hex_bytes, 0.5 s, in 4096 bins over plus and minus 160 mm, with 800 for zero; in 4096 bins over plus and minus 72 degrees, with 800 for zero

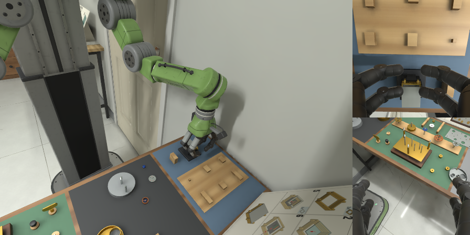R -559 388 186, 62 74 -27, -35 -5 -94, 126, tips 18 -74 147, 18 74 147, -18 74 147, -18 -74 147. L 136 478 438, 6 100 -7, -80 0 -59, 23, tips 18 20 131, 18 -19 131, -18 -19 131, -18 20 131. Base. Camera 527, 7 61 79, 99 -12 0

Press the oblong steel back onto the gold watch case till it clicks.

7FC7FF7FB80080080000080080080080080080080080080080080080077E8027827F7A087FEBA48007F47F4800800800800800800800800800800800800
